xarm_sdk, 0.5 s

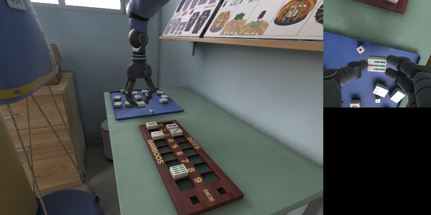R 502 37 867, 1 0 -100, -96 -26 -1, 36, tips 0 -30 177, 15 28 178, -15 28 178. Camera 406 -655 1141, 25 88 -40, 96 -26 3
arm.set_servo_cartesian([501.8, 36.9, 867.0, -179.6, 0.2, -74.8])
arm.set_gripper_position(200)
arm.move_thumb(0.0, -30.3, 176.6)
arm.move_index(15.2, 28.1, 177.8)
arm.move_middle(-15.2, 28.1, 177.8)

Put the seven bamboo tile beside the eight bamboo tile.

arm.set_servo_cartesian([513.2, -67.2, 879.8, -179.5, -0.1, -77.8])
arm.set_gripper_position(118)
arm.move_thumb(0.0, -24.1, 175.1)
arm.move_index(15.2, 23.9, 176.8)
arm.move_middle(-15.2, 23.9, 176.8)
